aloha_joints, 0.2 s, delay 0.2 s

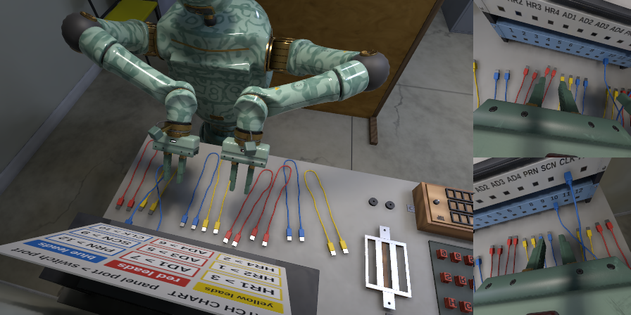R joints 140 6 -116 102 102 -78 -57, 573 7 163, 64 -2 -76, -4 -100 -1, 27. L joints 139 46 -113 118 100 -80 -83, 573 192 180, 60 -2 -80, -3 -100 1, 27. Torso joints 214. Base. Camera 905 270 805, -55 -14 -82, -22 97 -2
[2.418, 0.798, -1.974, 2.060, 1.744, -1.404, -1.453, 0.24, 2.450, 0.107, -2.031, 1.778, 1.786, -1.357, -1.000, 0.24, 0.214, 0.000, 0.000, 0.000]

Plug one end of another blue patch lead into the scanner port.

[2.427, 0.835, -1.979, 2.072, 1.771, -1.420, -1.486, 0.24, 2.310, -0.050, -2.165, 1.800, 1.471, -1.352, -0.662, 0.24, 0.214, 0.000, 0.000, 0.000]
